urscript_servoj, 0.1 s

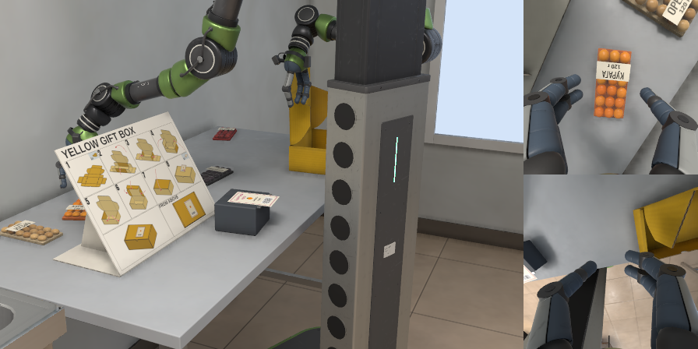R joints -15 -26 131 41 -101 99, 264 -98 256, 0 0 -100, 26 -97 0, 39, tips 0 -29 145, 12 28 147, -12 27 146. L joints 24 12 61 -40 -47 -144, 475 499 80, -24 22 -95, 70 72 0, 83, tips 0 52 146, 12 -49 147, -12 -48 146. Torso joints 822. Base. Camera -1047 1213 632, 71 -63 -31, -67 -74 0
servoj([-0.2612, -0.4599, 2.2818, 0.7158, -1.7634, 1.7336]) # right
rq_move(176) # right
set_thumb([0.000, -0.029, 0.145]) # right
set_index([0.012, 0.028, 0.147]) # right
set_middle([-0.012, 0.027, 0.146]) # right
servoj([0.4203, 0.2162, 1.0663, -0.7022, -0.8120, -2.5086]) # left
rq_move(87) # left
set_thumb([0.000, 0.052, 0.146]) # left
set_index([0.012, -0.049, 0.147]) # left
set_middle([-0.012, -0.048, 0.146]) # left
set_torso([0.822])
set_base([0.000, 0.000, 0.0000])

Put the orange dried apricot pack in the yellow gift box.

rq_move(175) # right
servoj([0.4340, 0.2958, 0.8227, -0.8016, -0.6691, -2.3654]) # left
rq_move(105) # left
set_thumb([0.000, 0.048, 0.146]) # left
set_index([0.012, -0.044, 0.147]) # left
set_middle([-0.012, -0.042, 0.146]) # left
